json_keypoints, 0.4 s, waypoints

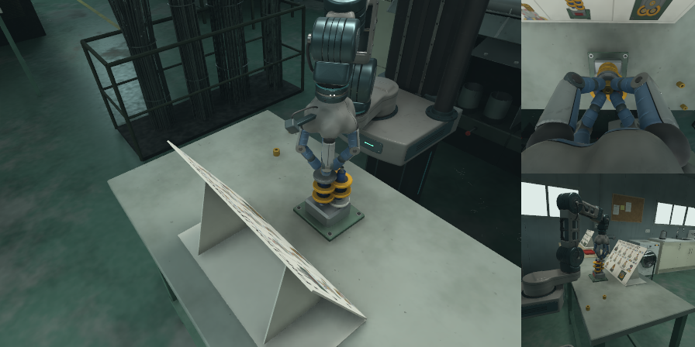R 463 197 1027, 0 0 -100, -70 -71 -1, 18, tips 0 -19 157, 19 0 157, 0 18 157, -18 0 157. Base. Camera 894 598 1503, -41 -64 -65, -80 59 -6
{"arm": {"points": [462.2, 196.7, 1146.6, 476.0, 210.7, 1026.7, 449.4, 183.6, 1026.5], "thumb": [0.0, -19.4, 156.8], "index": [18.9, 0.0, 157.1], "middle": [0.0, 17.6, 157.0], "ring": [-18.1, 0.0, 156.6]}, "base": [0.0, 0.0, 0.000]}

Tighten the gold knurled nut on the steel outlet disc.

{"arm": {"points": [463.4, 196.5, 1153.5, 461.5, 217.4, 1033.6, 465.7, 176.9, 1033.4], "thumb": [0.0, -19.1, 155.9], "index": [20.2, 0.0, 157.0], "middle": [0.0, 20.6, 157.0], "ring": [-20.4, 0.0, 156.6]}}
